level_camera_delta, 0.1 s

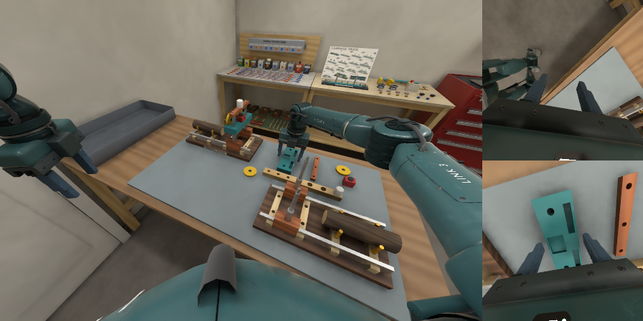R 212 465 537, 0 100 0, 90 0 -43, 76. L -352 271 232, 0 100 0, -9 0 100, 58. Base. Camera 511, 0 67 74, 100 0 0

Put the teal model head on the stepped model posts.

R500512500 L500500500500500500500 B500500500
